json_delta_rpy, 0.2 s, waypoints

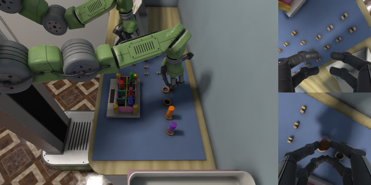R 642 0 970, 12 6 -99, 48 -88 0, 18, tips 18 -17 146, 18 18 146, -18 6 146, -18 -5 146. L 463 216 999, 14 0 -99, -76 64 -11, 21, tips 18 18 130, 18 -19 131, -18 -19 131, -18 19 131. Base. Camera 480 -461 1570, 2 55 -83, 100 -1 2

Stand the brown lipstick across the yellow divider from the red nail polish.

{"right": {"position": {"x": -17.5, "y": -5.1, "z": 56.7}, "rotation": {"roll": 0.0, "pitch": 0.1, "yaw": 0.0}, "grip": 0.04, "thumb": {"thumb_x": 0.0, "thumb_y": 9.7, "thumb_z": -4.0}, "index": {"index_x": 0.0, "index_y": -14.4, "index_z": -5.0}, "middle": {"middle_x": 0.0, "middle_y": -15.6, "middle_z": -7.8}, "ring": {"ring_x": 0.0, "ring_y": 16.0, "ring_z": -8.5}}, "left": {"position": {"x": 0.2, "y": -0.7, "z": 0.2}, "rotation": {"roll": 0.1, "pitch": 0.7, "yaw": 0.0}, "thumb": {"thumb_x": 0.0, "thumb_y": 0.1, "thumb_z": 0.0}, "index": {"index_x": 0.0, "index_y": -0.5, "index_z": -0.4}, "middle": {"middle_x": 0.0, "middle_y": 0.1, "middle_z": 0.1}, "ring": {"ring_x": 0.0, "ring_y": 0.3, "ring_z": 0.2}}, "base": {"forward": -0.6, "left": -0.1, "turn_left": 0.0}}
